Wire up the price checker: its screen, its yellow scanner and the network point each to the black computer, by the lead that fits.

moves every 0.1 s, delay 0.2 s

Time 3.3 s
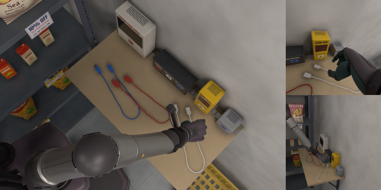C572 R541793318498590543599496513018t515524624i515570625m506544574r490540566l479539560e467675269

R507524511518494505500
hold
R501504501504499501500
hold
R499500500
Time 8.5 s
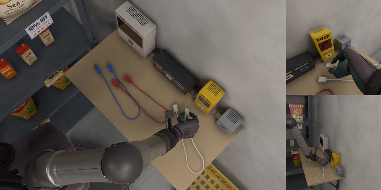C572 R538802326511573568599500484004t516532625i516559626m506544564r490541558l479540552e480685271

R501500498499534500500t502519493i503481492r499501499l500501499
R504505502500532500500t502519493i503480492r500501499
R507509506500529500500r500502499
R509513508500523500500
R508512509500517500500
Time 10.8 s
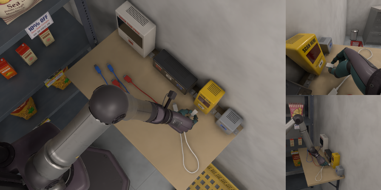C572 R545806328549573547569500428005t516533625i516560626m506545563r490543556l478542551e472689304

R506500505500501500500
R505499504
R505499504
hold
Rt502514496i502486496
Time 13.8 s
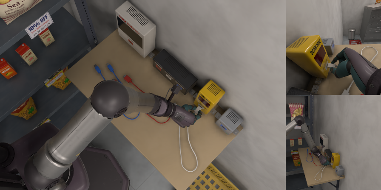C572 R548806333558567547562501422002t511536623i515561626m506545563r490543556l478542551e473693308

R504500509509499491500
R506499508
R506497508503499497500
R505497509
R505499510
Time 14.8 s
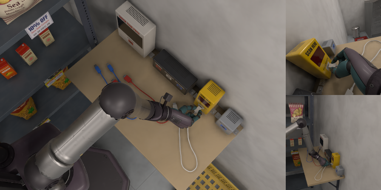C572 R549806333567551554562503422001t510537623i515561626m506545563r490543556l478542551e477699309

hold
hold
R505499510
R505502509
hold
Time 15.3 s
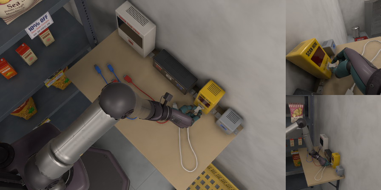C572 R549806333567551554562503422001t509537622i515562626m506545563r490543556l478542551e477698309

R504501509
R504499510
R504498510
hold
hold
hold
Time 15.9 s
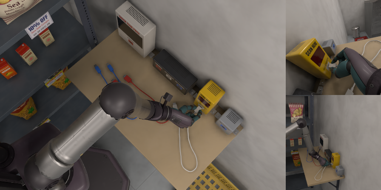C572 R549806333567551554562503421001t509537623i515562626m506545563r490543556l478542551e477698309

R505498510t509530486i507463481
R505497510t510531485i508462480
R505496511
Rt510531485
R505499511
R505501510
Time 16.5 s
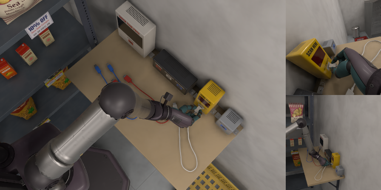C572 R549806334567551554562503421001t509538622i515562626m506545563r490543556l478542551e477698309

R505502510
R505502510501498499500
R505499510
R505497510
R504496510
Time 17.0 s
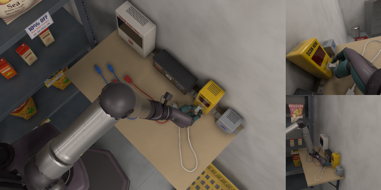C572 R549806334567551555562503422001t509538622i515562626m506545563r490543556l478542551e477699309

hold
R504499509
R504501509
R504502509
R504501509
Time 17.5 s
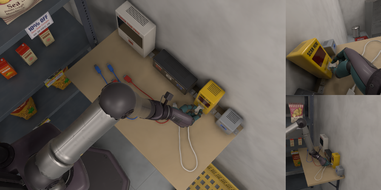C572 R549806334566551555562503422001t509538622i515562626m506545563r490543556l478542551e477698309

R504499509
R504498509
hold
R504498509
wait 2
R504500510
R504501510
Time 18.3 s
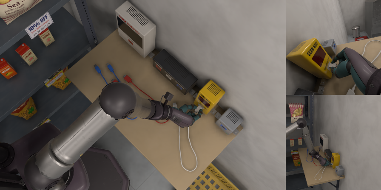C572 R549806334566551555562503422001t509538622i515562626m506545563r490543556l478542551e477698309

R505499511
R505497511
R505496511
R505495511
R505496511
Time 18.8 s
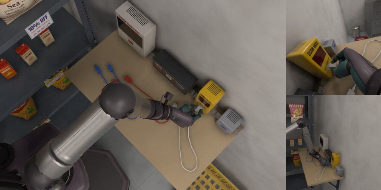C572 R549806334566551555562503422001t509538622i515562626m506545563r490543556l478542551e477698309

R505498511
hold
hold
hold
R503499508t509526488i507463482m500500501r500500501l500500501
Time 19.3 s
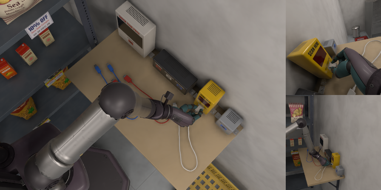C572 R549806335566551555562503422000t509539622i515563626m506545563r490543556l478542551e477698309

R502499506t508511496i504480492m500498503r500500503l501499503
R501499505t507492502i501500498m500498509r500498505l501498507
R501498504t506485503i500507499m500499506r500497508l500498505
R500498503t505483502i499507499m500500504r500498507l500499503
R498497500i499506500m500500502r500499507l500500502
R497489499t503488501i499502500m500500502
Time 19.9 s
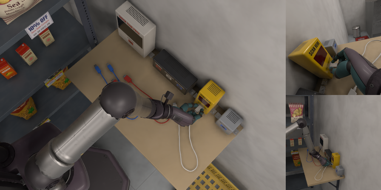C572 R550806336566551555563503422008t514532623i516568625m507543570r490540563l478539557e477698309

R495480496500498500500m500500502r500500503
R487475490497488500500t503494501i500499500m500500502r500501500l501500501
R478476483493477500500t502499501m500500502r500500498
R471484479490467501500t499504500
R469493479488461501500t499505500i500499500m500501502l500500501
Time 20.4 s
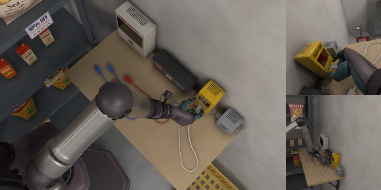C572 R547800334562551559569501427024t516518624i515571625m507543572r490540568l479540559e474691304

R471502483486459502500
R474509488484458503500
R478514493483460504500
R482516496483464503500
R487514497486471502500e505501483
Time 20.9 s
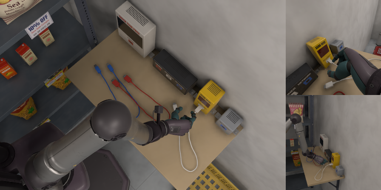C572 R534799328523566572597494474019t516523625i515571625m507544575r490540566l479539560e475684287

R491510498490479501500
R495506499494488500500
R497502499497494500500
hold
hold
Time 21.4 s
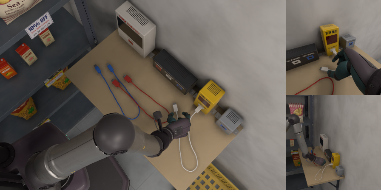C572 R529804327498577564600495508019t516523625i515571625m507544575r490540566l479539560e477684283

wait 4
R499500500
hold
hold
R499499500
hold
hold
R499507506502500502500t500504499i501496499m500500499
R499515512504500503500t501514497i502486497m500500497r500500498l500500498
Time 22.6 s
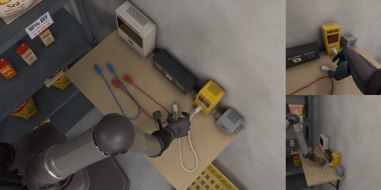C572 R529804328497577563599495510019t516523625i515571625m507544575r490540566l479539560e477684283

R499522516505499504500t500506499i501495499m500500499r500500499l500499500
R499524517505499504500t501515496i502487496m500500498r500501498l500500498
R499521513t499494502i499507502m499500502r500500501l500500501
R498517509t499493502
R498510504
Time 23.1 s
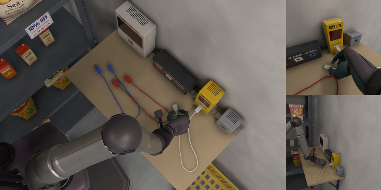C572 R528810332494574567599499511004t516533623i517561623m507544573r490540565l478539559e482690284

hold
Ri499501500l501500500
Rt499498500
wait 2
Rt499504500i500495500
hold
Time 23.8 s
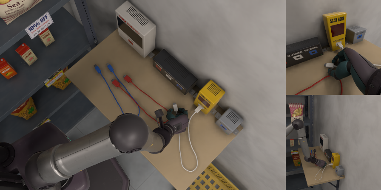C572 R528815335493573568599500511014t516527624i515568625m506544574r490540566l479539559e485694286

Rt499505500i500495500
Rt499505500i500495500
Ri500495500
Rt499505500i501494500
Rt499503499i500496499
R499501500t500511496i502490496m500500498r500501498l500500499
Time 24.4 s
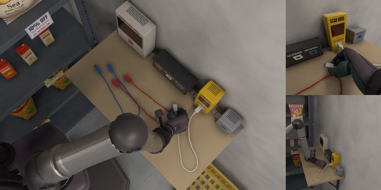C572 R528815335493573568599500511006t516532625i516561626m506544574r490540566l479539559e485694286

Rt500517493i502484493m500500497r500500497l500500497
Rt501519493i503482493
Rm500500497r500500497l501500497
Ri503483494m500500497r500500497
R499494500500501500500t500518494m500500497l501501498
R498483501500502500500m500500497r500500497l500500498
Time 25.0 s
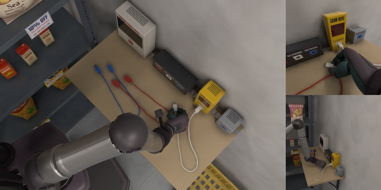C572 R528815335493573568599500511004t517533624i516559625m506544571r490540562l479539556e485695286

R493468507500508500500t500515495i502486495m500500497l500500498
R485455514500516500500t500510497i501491497m500500497r500501497l500500498
R477455522500524500500t501508498i501493498m500500497l500501498
R472467525500529500500t501509498i501492498m500500497
R471481525500530500500t501511497i502489497m500500497r499501498l500501499
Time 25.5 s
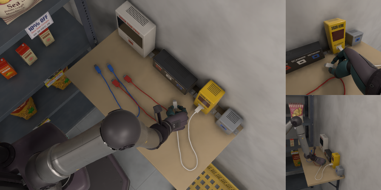C572 R527807337498573568600500503004t516533624i516560625m506544567r490540559l479540553e478687288

R471491524500530500500t501513496i502487495l500501499
R472496523500530500500t501514495i502485494r500501499
R474502525500530500500t502517494i503483493r500502499
R477510530500530500500t502518494
R481518532500529500500e464525551
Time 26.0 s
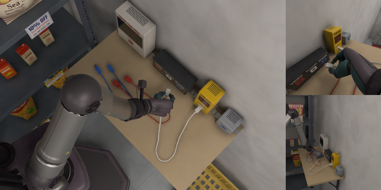C572 R516797348529573562591500458004t516533624i516560625m506545563r490542556l478542551e450679313

R487522529500524500500
R492521522500517500500t502517494m500501499
R497514512t501511497i501489497
R499507504t501508498i501493498
hold
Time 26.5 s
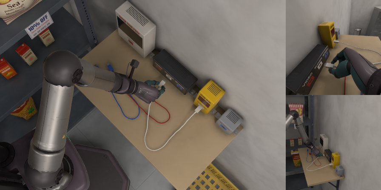C572 R511804359547573550573500431004t516533624i516560625m506545563r490543556l478542551e441687327

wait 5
R500500498
hold
hold
R500499498
hold
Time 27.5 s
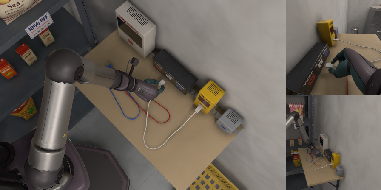C572 R511806360549573548570500429005t516533624i516560626m506545562r490543556l478542551e441690329

hold
R504500503500503500500t502509497i501491497m500500501
R507501507500505500500t502510497
R509502509500505500500i501490497
R509501508500504500500
R508500506
R507499505
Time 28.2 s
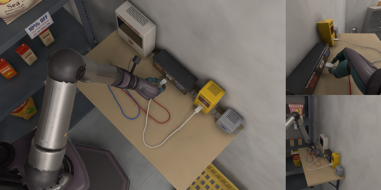C572 R513806362551573546568500426005t517533624i516560625m506545563r490543556l478542551e442691330

hold
Rt502511497i502489496
Rt503513496i502487495
Rt503515495i503484494
Rt503517494i503483494
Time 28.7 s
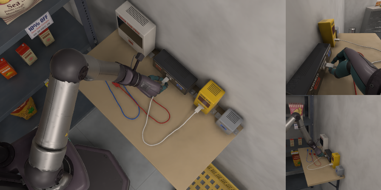C572 R515807364552573545566499425004t516533624i516560625m506545563r490543556l478542551e444692331

Rt504520493i504481493
R501499501t504525490i504475489
R502499503500501500500t504526489i504473488
R503499505501502500500
R503499507501503500500t505525490i503472487
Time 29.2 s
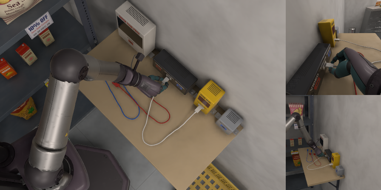C572 R515807364552573545566499425003t516534624i518560625m506545563r490543556l478542551e444692331

R503499507501503500500t506525490
R503498507500503500500t507525490i505473488
R504498507
R505499507
hold
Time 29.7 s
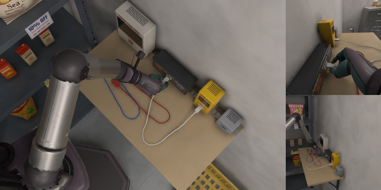C572 R515806365553573542563500422003t514535624i515560625m506545563r490543556l478542551e444693331

R504500505501500500500
hold
hold
R502499502t506519493i504479492
R501499501t502506498i501493498
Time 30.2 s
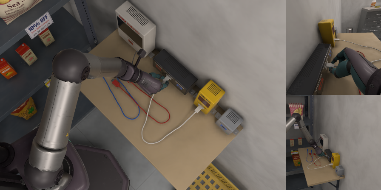C572 R516806366554574541562499421003t514535623i515561625m506545563r490543556l478542551e445694331

R500499501t500499500i500501500
R500500500t500497500i499503500
Rt501495500i500504499
R499498498t501489500i500507499m500499505r500498504l500500503
R497489496t501491501i500507500m500500505l500499503
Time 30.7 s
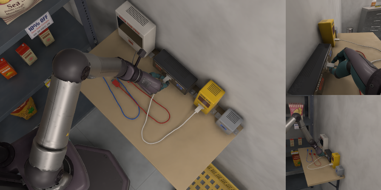C572 R516806366554573542562500421006t514534623i515564626m506546563r490543556l478542551e445694331

R493480495500498499500i500503501m500500505r500498507l501498506
R479475497498490497500m500500502r500500504
R463476498495480494500m500498505r500500504l500500503
R448482501494470492500r500500502l500500502
R440488503494463491500m500499504r500500502
